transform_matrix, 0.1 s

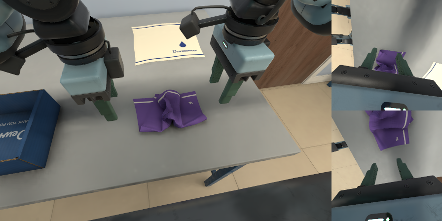R 435 -170 111, 0 0 -100, 100 0 0, 51. L 432 65 112, -1 -1 -100, 100 0 -1, 50. Base. Head -10 56. Camera 229 -12 362, 55 -10 -83, -17 -98 0
right matrix: 0.003 1.000 0.000 0.435 1.000 -0.003 0.000 -0.170 0.000 0.000 -1.000 0.111; gripper: 0.051
left matrix: -0.002 1.000 -0.006 0.432 1.000 0.002 -0.013 0.065 -0.013 -0.006 -1.000 0.112; gripper: 0.050
base: 0.000 0.000 0.000
head: -0.175 0.979

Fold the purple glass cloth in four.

right matrix: 0.002 1.000 0.000 0.436 1.000 -0.002 0.000 -0.171 0.000 0.000 -1.000 0.111; gripper: 0.048
left matrix: -0.004 1.000 -0.007 0.432 1.000 0.004 -0.013 0.065 -0.013 -0.007 -1.000 0.112
